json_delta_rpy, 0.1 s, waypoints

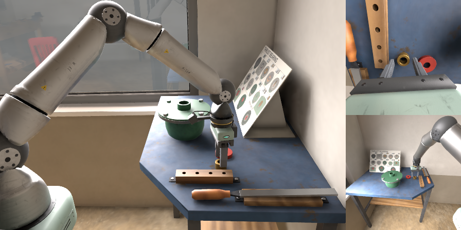R 337 -491 38, 0 0 -100, 99 17 0, 50. Camera -461 -428 553, 91 9 -41, 8 -100 -5

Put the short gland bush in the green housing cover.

{"arm": {"position": {"x": 0.0, "y": 0.0, "z": -8.0}, "rotation": {"roll": -0.1, "pitch": -0.1, "yaw": -0.5}}}
